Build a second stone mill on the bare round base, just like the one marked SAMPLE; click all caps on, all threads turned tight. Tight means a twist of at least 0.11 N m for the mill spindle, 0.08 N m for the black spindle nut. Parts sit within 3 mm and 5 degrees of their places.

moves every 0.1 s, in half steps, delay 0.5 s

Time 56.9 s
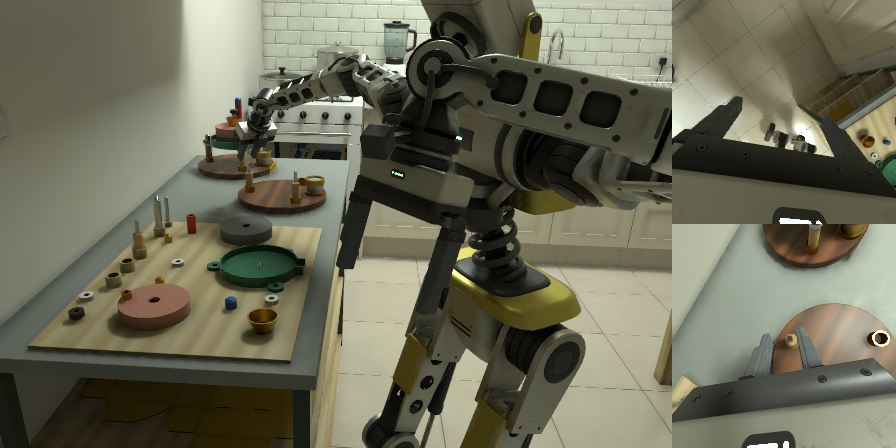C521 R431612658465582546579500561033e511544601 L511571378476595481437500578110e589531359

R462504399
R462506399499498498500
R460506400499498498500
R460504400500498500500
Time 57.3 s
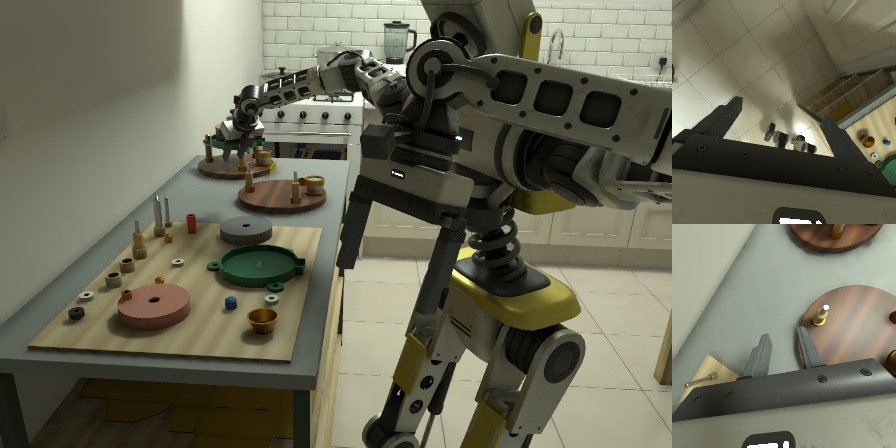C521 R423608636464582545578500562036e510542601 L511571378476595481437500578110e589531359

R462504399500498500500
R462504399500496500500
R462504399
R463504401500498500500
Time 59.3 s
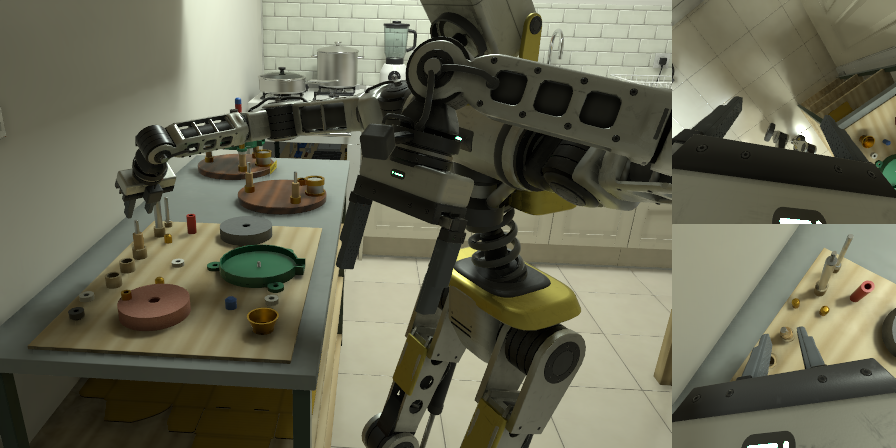C521 R388616546461582542573500568036e468566565 L511571378476595481437500578110e589531359

R490544513
R494548507
R498550501
R499548498
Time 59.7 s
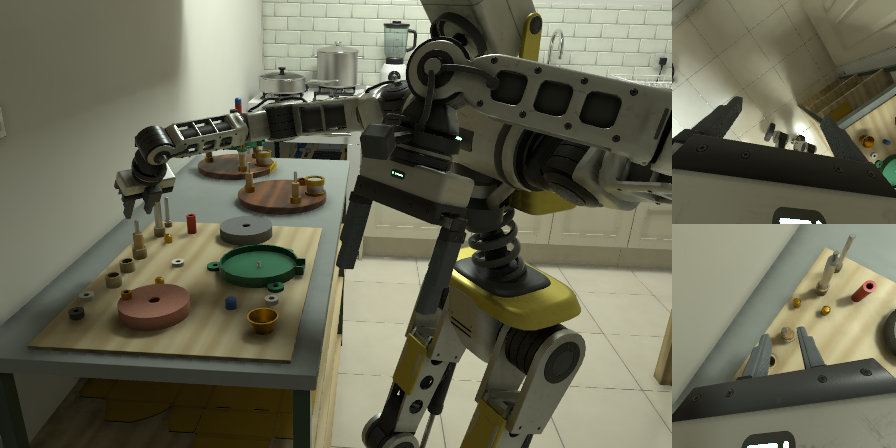C521 R387616547461582542573500568036e468566565 L511571378476595481437500578110e589531359

R502542499
R500530500
R500518500
hold
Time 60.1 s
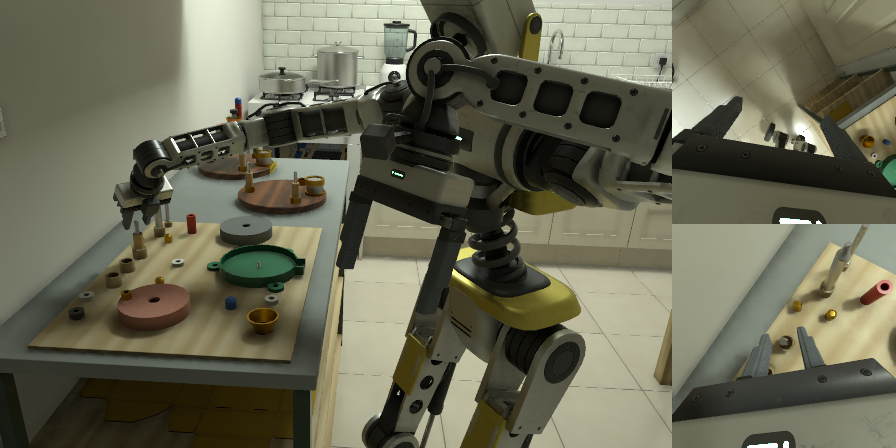C521 R385625550461582542573500568036e467569563 L511571378476595481437500578110e589531359

R500502500
R500500500500500500464
hold
hold
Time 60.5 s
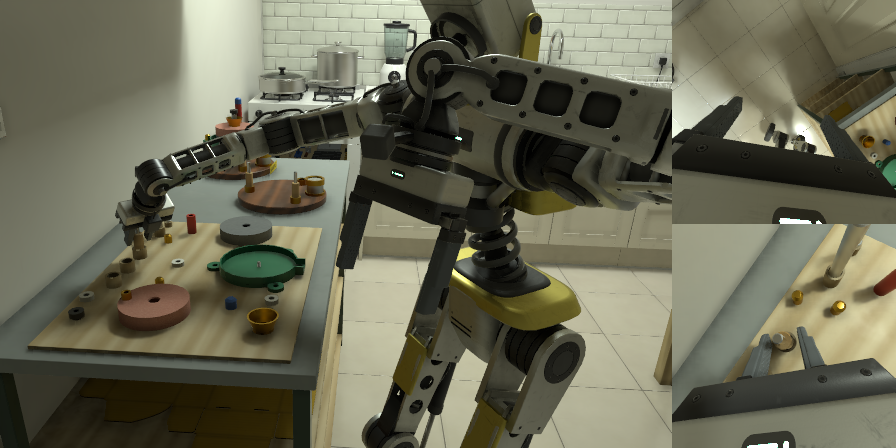C521 R385635550461582542573500568036e467573560 L511571378476595481437500578110e589531359

hold
hold
hold
R500478500
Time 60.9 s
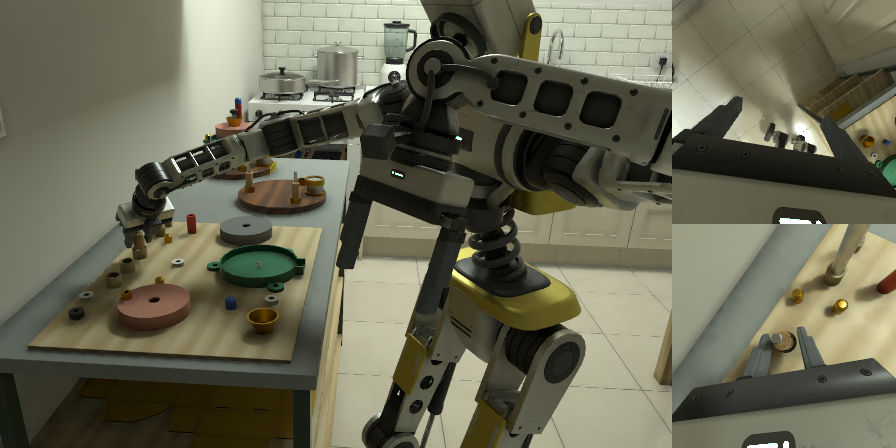C521 R385635550461582542573500568034e467573560 L511571378476595481437500578110e589531359

R501458502
R503446507
R508446516500502500500
R518452540500504500500
R531464567499506498500
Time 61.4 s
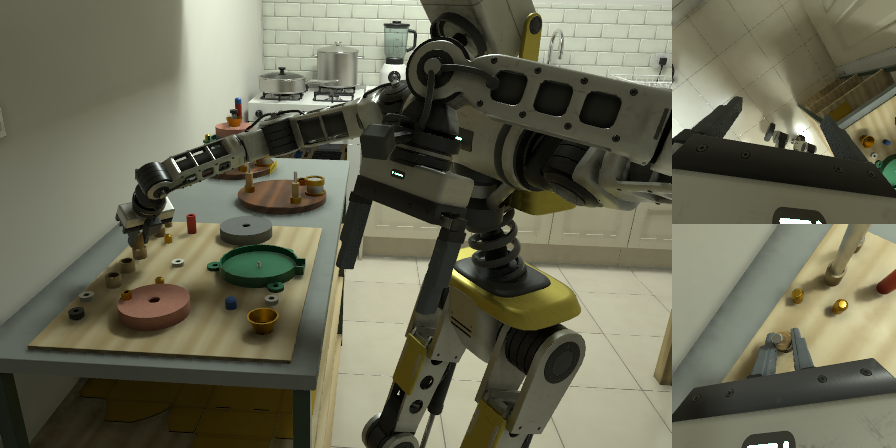C521 R385635550461582542573500568020e467572561 L511571378476595481437500578110e589531359

R539476588499506498500
R545486596500506500500
R548490599500508500500
R550492599500508500500
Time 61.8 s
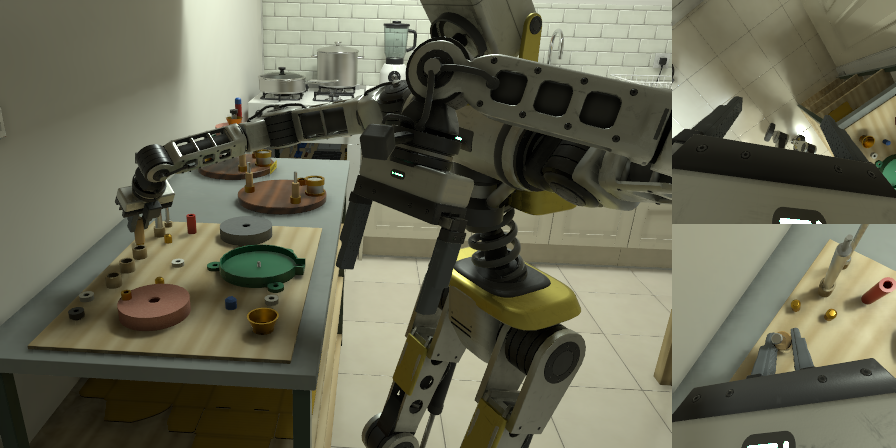C521 R385625551461582542574500568020e468569564 L511571378476595481437500578110e589531359

R552492598500508500500
R553492597500508500500
R555492596499508498500
R557492596499508498500
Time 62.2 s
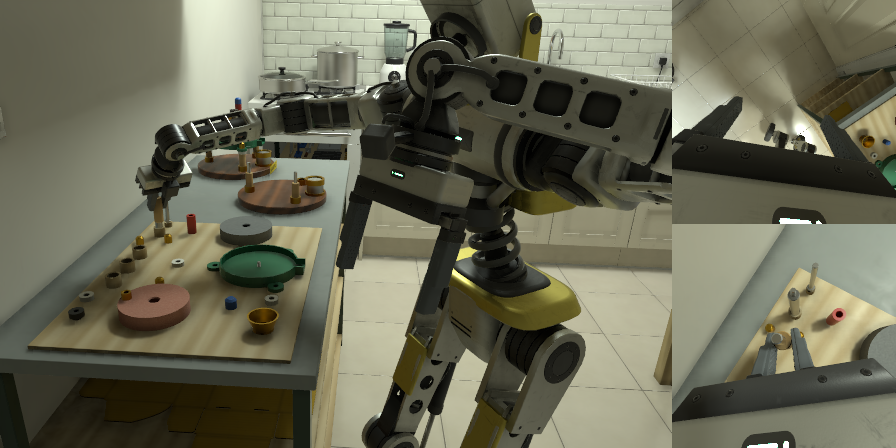C521 R395618571463582544577500564020e480562582 L511571378476595481437500578110e589531359

R559492595500508500500
R560492592500508500500
R564492591500508500500e556462523
R566490590500508500500
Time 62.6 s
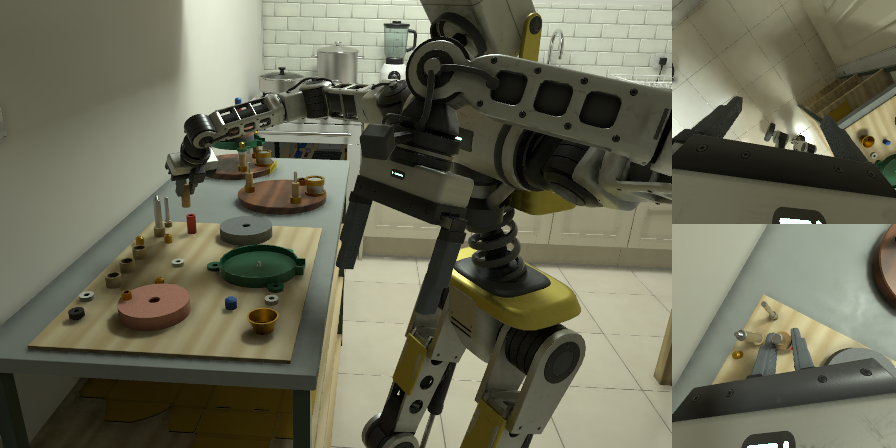C521 R405617590465582546580500560020e489556591 L511571378476595481437500578110e589531359

R567490588500508500500
R569492587499508498500
R571492586499508498500
R570492584500508500500
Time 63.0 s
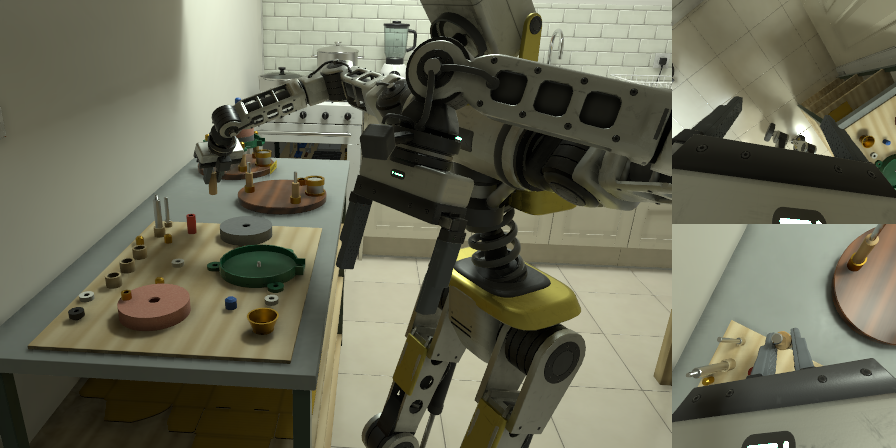C521 R420615613469582548584500554020e505544599 L511571378476595481437500578110e589531359

R574492583500508500500e549480504
R575490582500508500500e546484503
R577490579500506500500e546486501
R578492579502506499500
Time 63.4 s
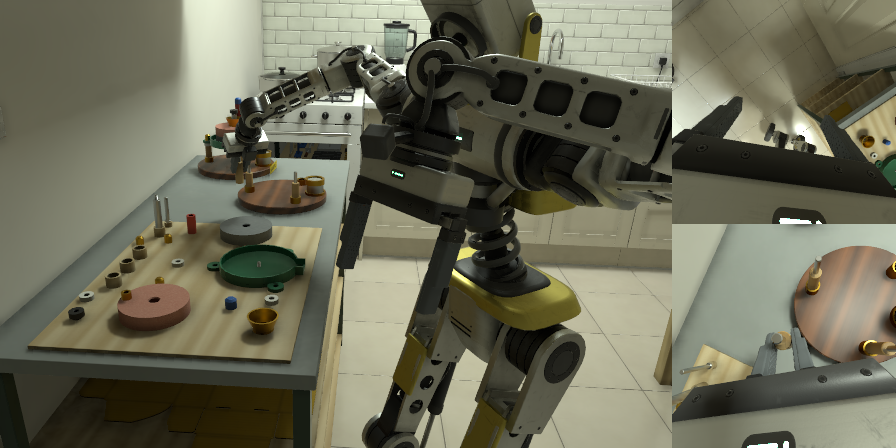C521 R433613630472582549587500550020e514538601 L511571378476595481437500578110e589531359

R580496576502508499500
R578504572500508500500
R565518562500506500500
R551534548500506500500
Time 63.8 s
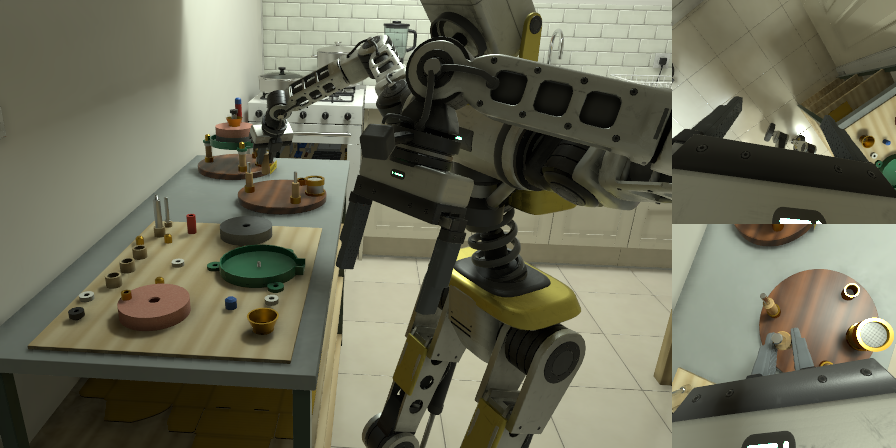C521 R449611648474582551590500545020e525533602 L511571378476595481437500578110e589531359

R533546530e502526506
R517548517e492530507
R507536506
R503520501
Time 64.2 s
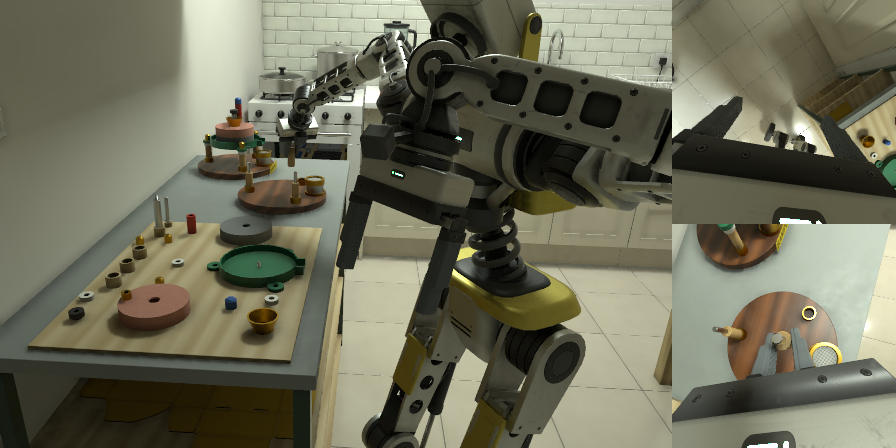C521 R466611665477582552592500540020e533532602 L511571378476595481437500578110e589531359

R500508500
hold
hold
hold
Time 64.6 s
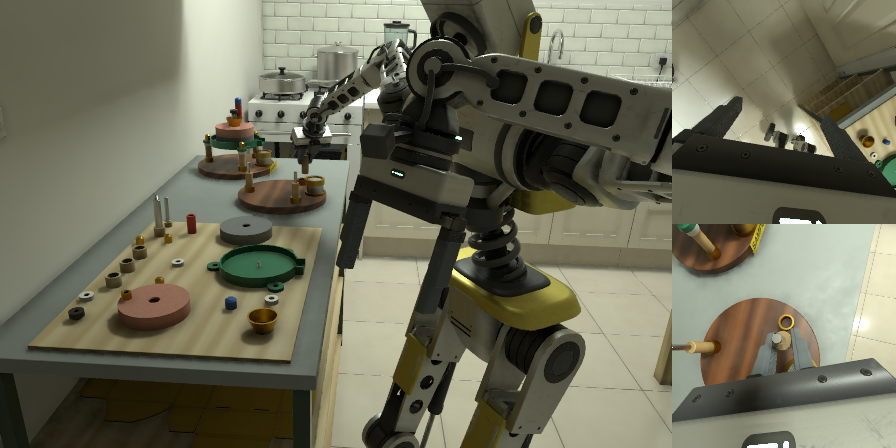C521 R475620672478582553593500537020e533537603 L511571378476595481437500578110e589531359

R494500513
R488502529
R485506538
R483510539
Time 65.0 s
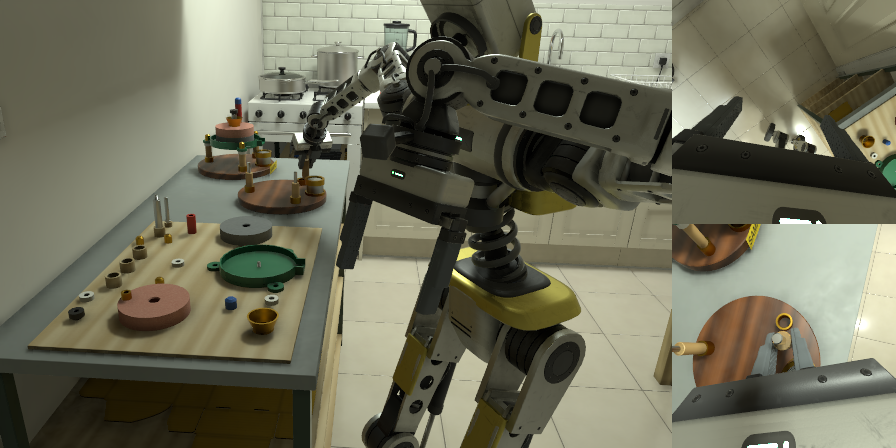C521 R475623672479582553593500537020e532538603 L511571378476595481437500578110e589531359

R489512528
R494514513502500499500
R498516505
R498516501
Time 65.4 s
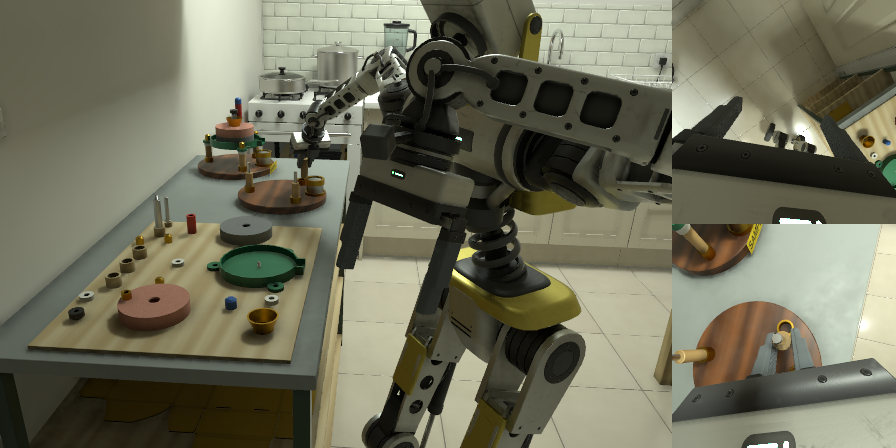C521 R473623678479582553593500537020e529543604 L511571378476595481437500578110e589531359

R500518500
R500520500
R500518500
R500512500
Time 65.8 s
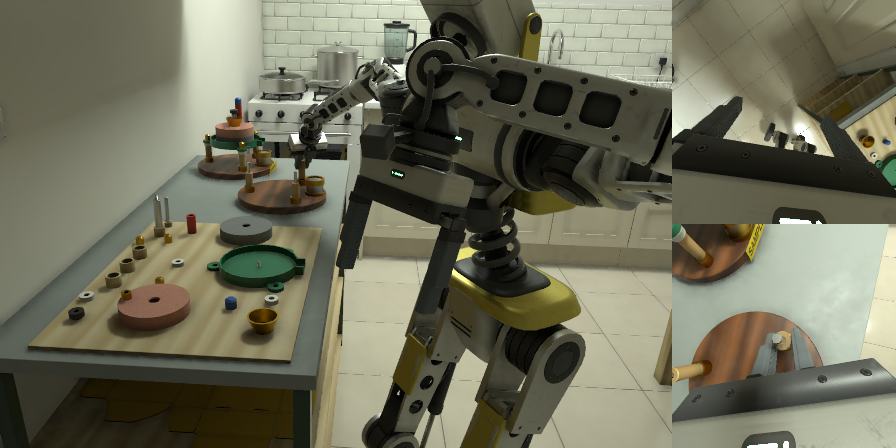C521 R471626681479582553593500538020e525547604 L511571378476595481437500578110e589531359

R500506500
hold
hold
R502504499500500500513
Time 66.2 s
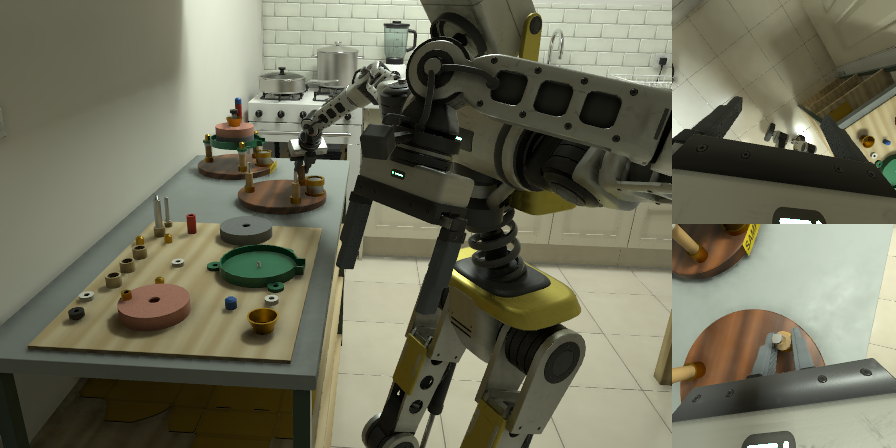C521 R471630682479582553593500537020e523549604 L511571378476595481437500578110e589531359

hold
R500502500
hold
R500496500
R500478500
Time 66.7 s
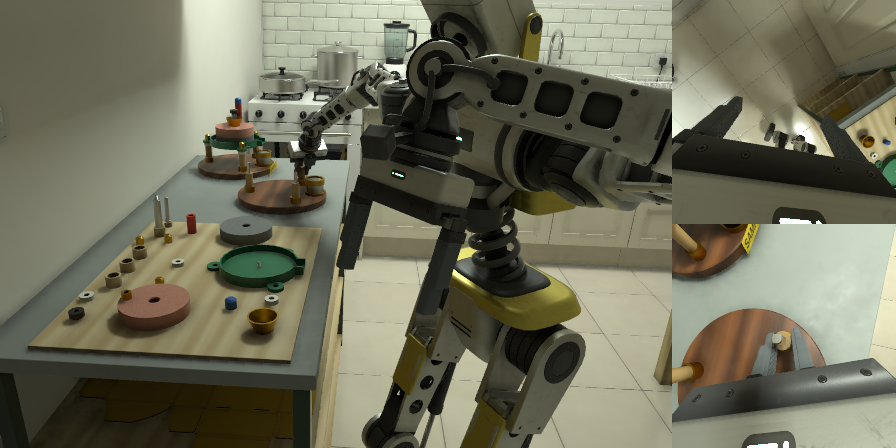C521 R471631682479582553593500537020e522550604 L511571378476595481437500578110e589531359

R502458499
R502434499e530468501
R499422498
R496432495
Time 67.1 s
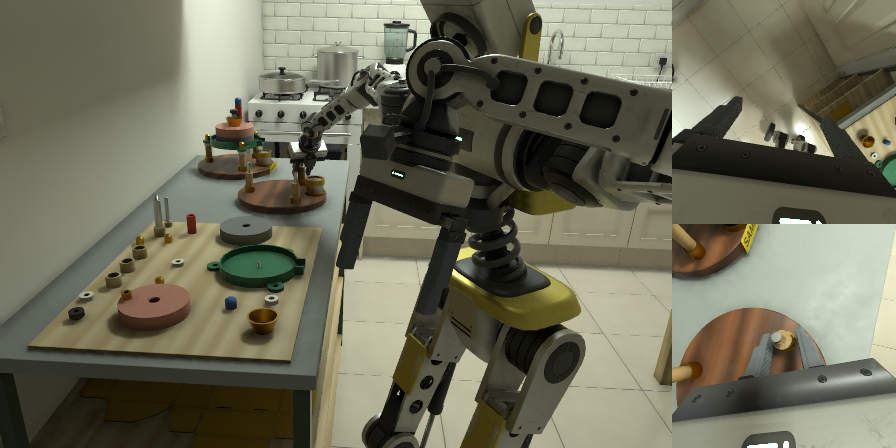C521 R471631681479582554593500537033e522550604 L511571378476595481437500578110e589531359

R489452483500496500510
R473468455500488500500
R462480425500484500500
R452492407500480500500e515470494
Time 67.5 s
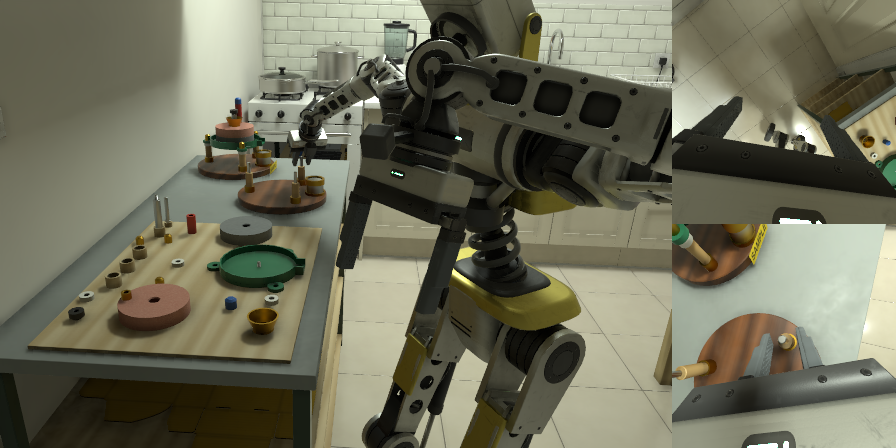C521 R471620681479582554593500537033e526545604 L511571378476595481437500578110e589531359

R448500402498478501500e509478494
R448506400498478501500e500482496
R450512400500478500500e492488497
R448512400500478500500e488494498
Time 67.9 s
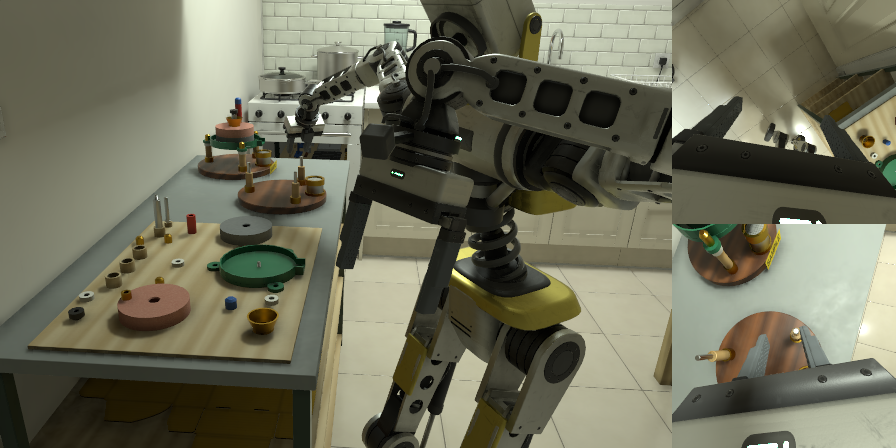C521 R467610674476582552590500543043e531537603 L511571378476595481437500578110e589531359

R447512398498478501500e486506501
R449514398498478501500
R450514400500478500500
R450512400499478498500
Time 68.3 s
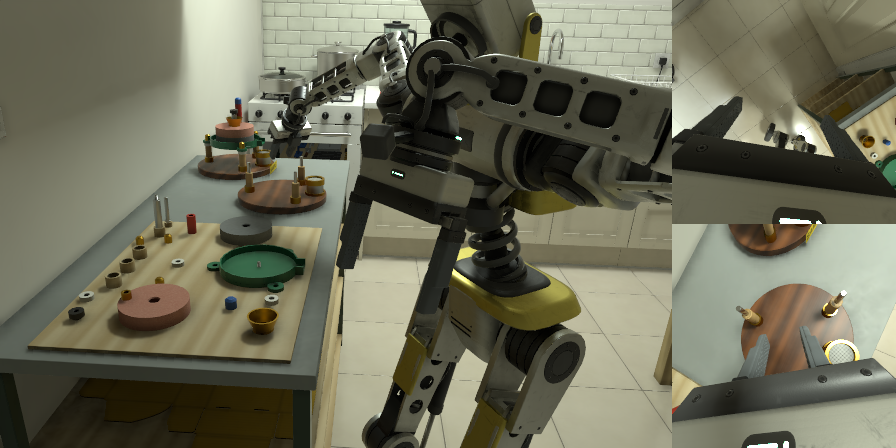C521 R455611650467582547581499558043e532531602 L511571378476595481437500578110e589531359

R450512400499478498500
R450512400500478500500
R450512400500478500500
R450512400498476501500
